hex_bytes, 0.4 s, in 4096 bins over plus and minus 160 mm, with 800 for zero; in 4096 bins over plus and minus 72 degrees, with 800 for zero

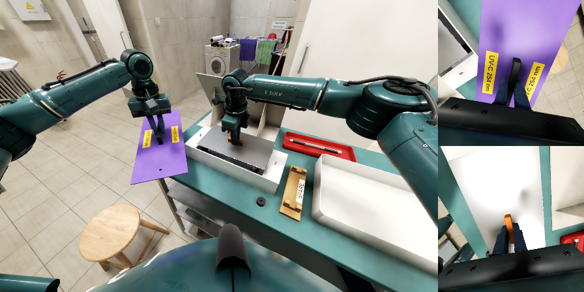R 62 347 418, 8 100 5, 50 -8 86, 11. L -208 303 417, 0 100 1, -96 0 -26, 14. Base. Camera 466, 0 67 74, 100 0 0

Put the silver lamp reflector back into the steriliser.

8107F98537FC7FF801FFF800800800800800800FFB800800800
